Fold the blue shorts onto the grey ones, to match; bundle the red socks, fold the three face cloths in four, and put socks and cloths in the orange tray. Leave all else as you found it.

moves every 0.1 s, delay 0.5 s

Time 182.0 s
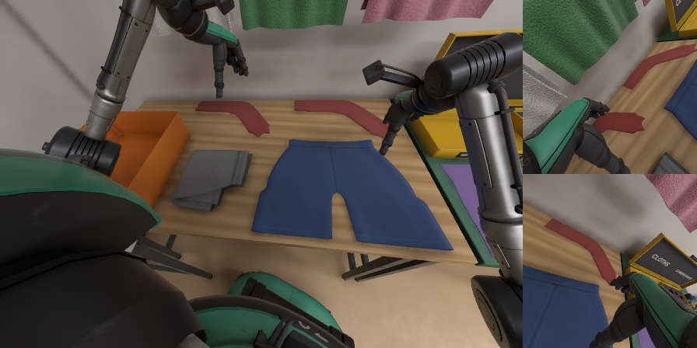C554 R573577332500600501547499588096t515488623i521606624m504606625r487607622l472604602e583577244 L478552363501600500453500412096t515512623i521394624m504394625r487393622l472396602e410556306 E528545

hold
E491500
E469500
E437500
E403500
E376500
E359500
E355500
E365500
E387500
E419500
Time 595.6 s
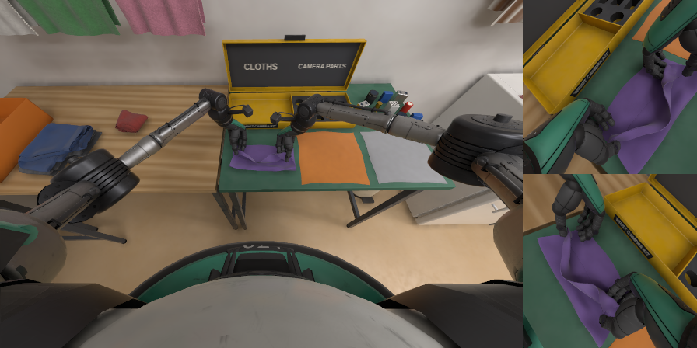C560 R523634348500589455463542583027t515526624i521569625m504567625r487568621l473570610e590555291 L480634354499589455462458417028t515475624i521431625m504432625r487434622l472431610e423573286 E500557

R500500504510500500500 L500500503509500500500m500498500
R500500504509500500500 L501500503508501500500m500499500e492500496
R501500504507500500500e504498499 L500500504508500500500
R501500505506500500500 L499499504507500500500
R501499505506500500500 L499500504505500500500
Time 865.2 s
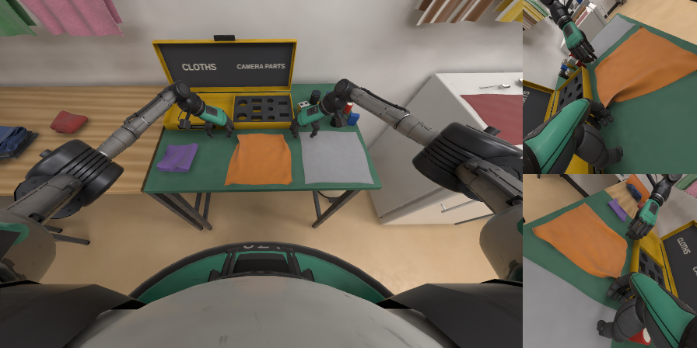C560 R545631372510599508401509511046t515516624i521577625m504577625r487577622l473580610e586559292 L460631371491599508401492485046t515484624i521422625m504422625r488423622l472420609e419567288 E500557

hold
R500495498498501501500 L495496498498500499500t500501500i500499500m500499500r500499500l500499500
R500490495497503502500 L489491496497501498500
R500486494496505503500 L483488495497501497500
R500486492495506503500 L481487493496501498500
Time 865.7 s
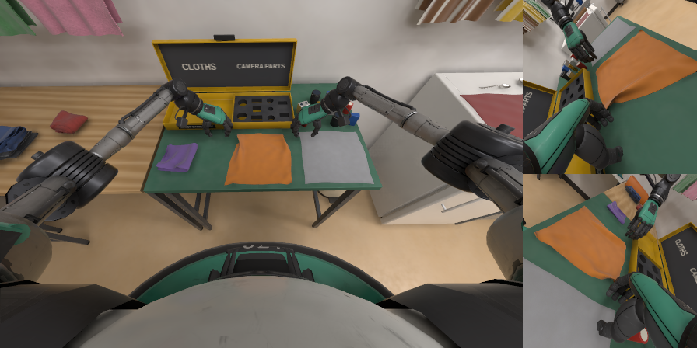C560 R545629371509599508401508511046t515516624i521577625m504577625r487577622l473580610e588558291 L459629371491599508401492485046t515484624i521422625m504422625r488423622l472420609e417567288 E500557

R501486491496507502500 L479487492496501498500
R501487490497508502500 L477488491496501498500
R500489489499509502500 L474491490497502498500
R499490488500511502500 L472494489498502498500
R498491486500513502500 L470496487499501498500
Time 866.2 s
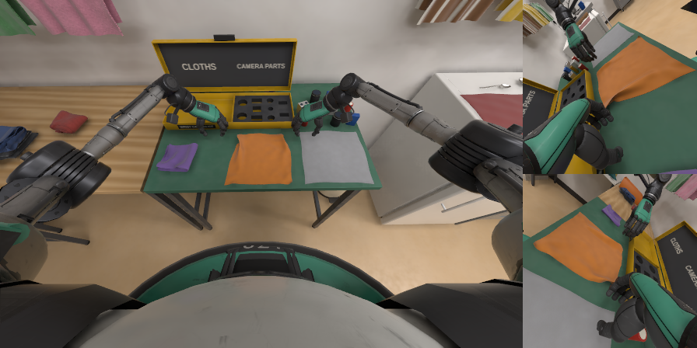C560 R545624369505600502402505517046t515516624i521577625m504577625r487577622l473580610e592557290 L453625369494600503401495487048t515484624i521422625m504421625r488422622l472420609e413565287 E500557

R497492485500515502500 L468496485500501498500
R496493484500516502500 L466497484
R496494484500517501500 L466498484500501498500
R496496485500517500500e516491487 L467499484
R496496486500516500500e513491489 L468500485499502499500e485493488
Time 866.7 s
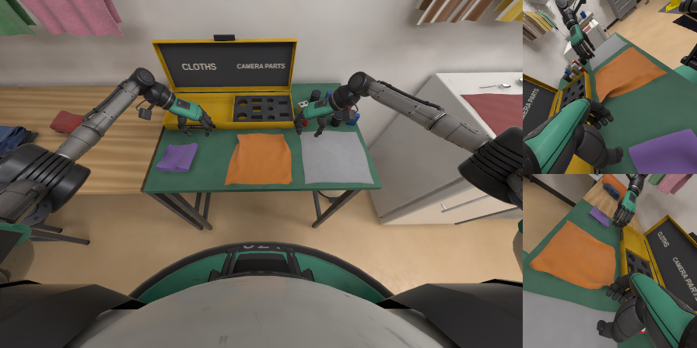C560 R545618363502600499406502535046t515516624i521577625m504577625r487577622l473580610e602555283 L439621363498600500401498490048t515484624i521422625m504421625r488422622l472420609e406564282 E500557

R496496488500515500500e510494490 L470500487
R496497489500515500500e508496491 L472501488500502500500
R496498489500514501500 L476506488500502500500
R496498490500513501500 L478509489500502500500
R498499492500512500500 L481509491
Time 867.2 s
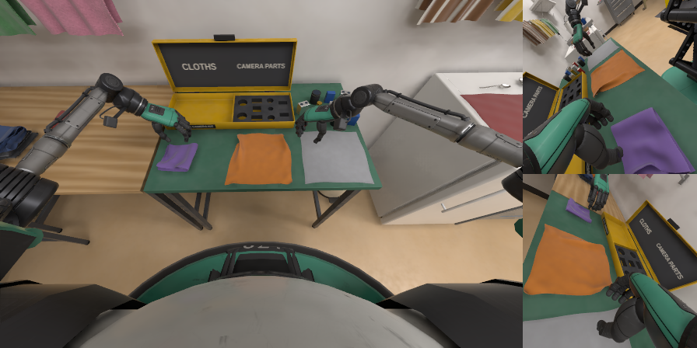C560 R543616355500600500421500561046t515516624i521577625m504577625r487577622l473580610e611551275 L422620355501600500400501492048t515484624i521422625m504421625r488422622l472420609e396562275 E500557

R498500493500510499500 L484508493500501501500
L491505496
R499499499500502500500 L497502499500501500500
L500500500
R500500500
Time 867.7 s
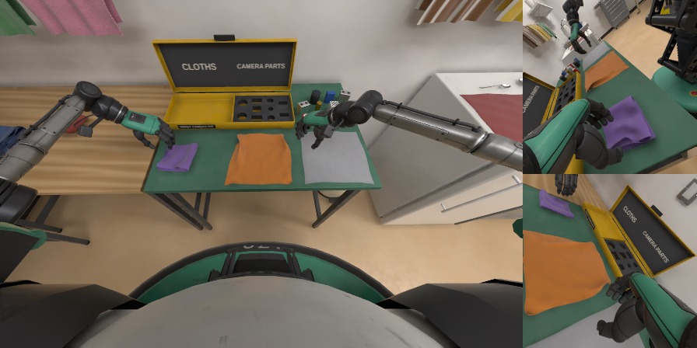C560 R541614349499600500439499579046t515516624i521577625m504577625r487577622l473580610e614550271 L409623349501600500400501495048t515484624i521422625m504421625r488422622l472420609e393561271 E500557

hold
hold
L510513496499503504500
L518524493499505506500
L515519495500504505500
hold
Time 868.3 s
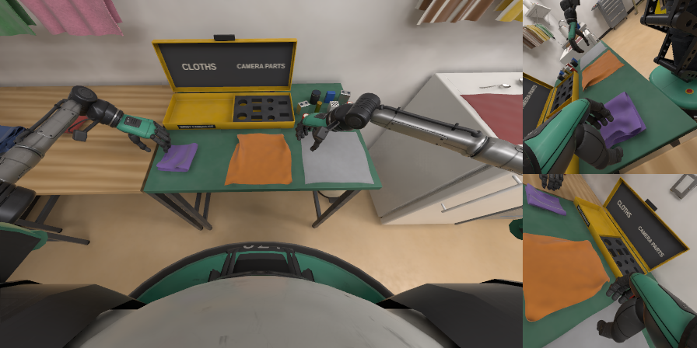C560 R540615348500600500443500582046t515516624i521577625m504577625r487577622l473580610e614551271 L407624348501600500400501497048t515484624i521422625m504421625r488422622l472420609e393561271 E500557

hold
hold
hold
hold
L500501499
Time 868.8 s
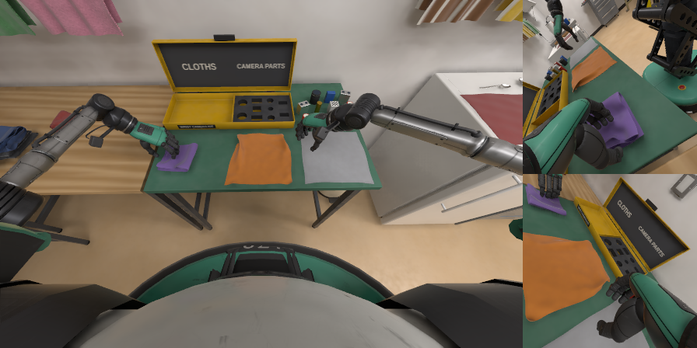C560 R540615348500600500443500582046t515516624i521577625m504577625r487577622l473580610e614551270 L412631346494600500400494502048t515484624i521422625m504421625r488422622l472420609e394564270 E500557

L500503499
L500504500
L501504500
L501504500500500499500
L500505500
L500504500
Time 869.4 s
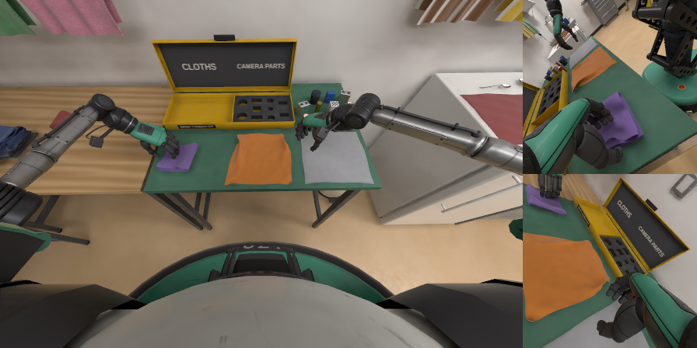C560 R540615348500600500443500582046t515516624i521577625m504577625r487577622l473580610e614551271 L412632346494600500400494502048t515484624i521422625m504421625r488422622l472420609e394564270 E500557

L500503500
hold
hold
hold
L500500500501500499500
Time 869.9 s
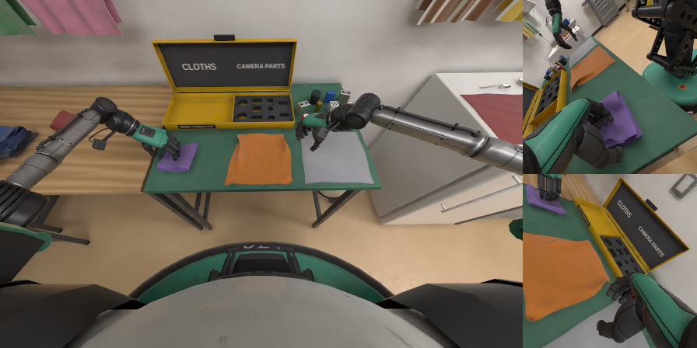C560 R540615348500600500443500582046t515516624i521577625m504577625r487577622l473580610e614551271 L412634346495600500400495502048t515484624i521422625m504421625r488422622l472420609e395565271 E500557

L499500500501500498500
hold
L500500500
hold
hold
L502500500t500497500i500503500m500502500r500503500l500504500
